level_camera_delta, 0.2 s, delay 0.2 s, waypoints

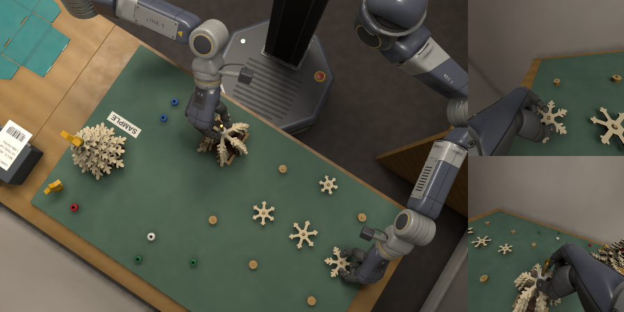R -34 1006 187, 33 91 -26, -54 -5 -84, 8, tips 16 29 124, 16 61 126, 6 44 69, -10 41 61, -21 40 55. L 288 1138 -146, -43 90 5, 14 1 99, 11, tips 16 -29 125, 15 -67 126, 7 -44 74, -10 -40 66, -22 -39 60. Base. Camera 1173, 0 99 12, 100 0 0

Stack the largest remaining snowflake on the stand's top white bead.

R500526500500501500492t500504499i501496499m500500500r500500500l500500500 L500506499500500500489t499493499i500507499m500500497r500500497l501500498 B499500500
